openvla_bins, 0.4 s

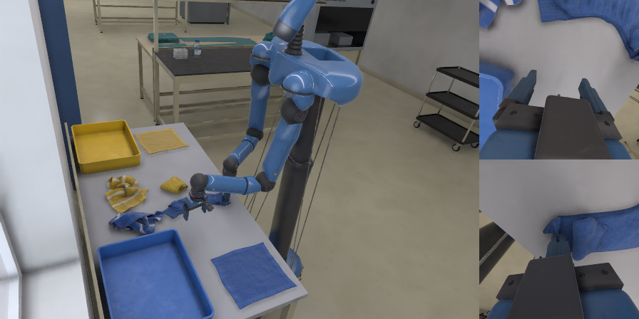R -71 213 1907, -11 84 54, -99 -6 -10, 3. L -210 252 1647, -16 70 69, 82 -30 50, 86. Base. Camera 2045, 11 -84 -54

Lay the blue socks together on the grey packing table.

124 113 118 129 132 122 7 128 128 128 128 128 128 234 128 128 128
